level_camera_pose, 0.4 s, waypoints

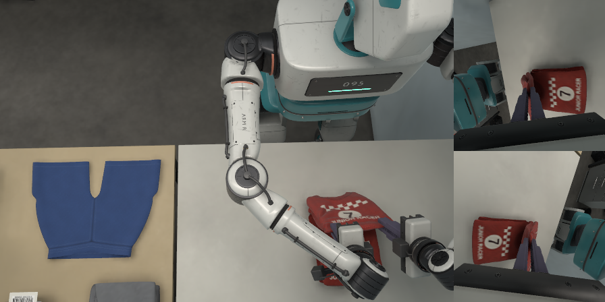R 271 1056 113, 2 89 46, -11 -45 89, 8. L 395 1055 126, -12 89 44, 8 45 -89, 7. Base. Camera 1246, -1 96 29, 100 1 0
R568764278502589546489455589008 L599764282488589544508545411007 B500500500

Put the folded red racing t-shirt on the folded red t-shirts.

R569777263503593537489464593005 L600777267490593535509536407004
